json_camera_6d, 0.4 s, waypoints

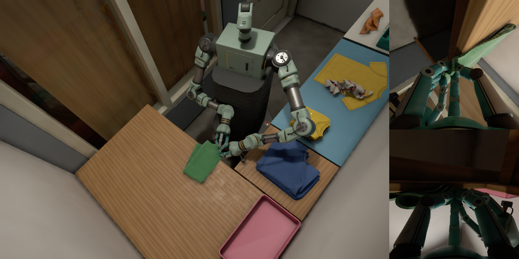R 160 113 1525, -24 97 -11, 73 10 -67, 2, tips 0 -10 147, 8 7 149, -5 4 148. L 167 155 1493, -71 37 59, -17 73 -66, 0, tips 0 4 148, 10 -7 148, -7 -3 148. Base. Camera 2204, -16 -45 -88
{"right": {"position": [0.160, 0.113, 1.525], "rotation": [0.641, 0.238, 0.730, 0.731, 0.103, -0.675], "gripper": 0.002, "thumb": [0.000, -0.010, 0.147], "index": [0.008, 0.007, 0.149], "middle": [-0.005, 0.004, 0.148]}, "left": {"position": [0.167, 0.155, 1.493], "rotation": [0.682, 0.571, 0.458, -0.168, 0.731, -0.662], "gripper": 0.000, "thumb": [0.000, 0.004, 0.148], "index": [0.010, -0.007, 0.148], "middle": [-0.007, -0.003, 0.148]}, "base": [0.000, 0.000, 0.000]}

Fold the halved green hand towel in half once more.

{"right": {"position": [0.153, 0.106, 1.529], "rotation": [0.493, 0.199, 0.847, 0.837, 0.157, -0.524], "gripper": 0.040, "thumb": [0.000, 0.020, 0.127], "index": [-0.027, -0.016, 0.115], "middle": [0.029, -0.016, 0.115]}, "left": {"position": [0.165, 0.148, 1.474], "rotation": [0.698, 0.567, 0.436, -0.163, 0.720, -0.675], "gripper": 0.043, "thumb": [0.000, -0.027, 0.125], "index": [-0.026, 0.015, 0.115], "middle": [0.028, 0.016, 0.115]}, "base": [0.000, 0.000, 0.000]}
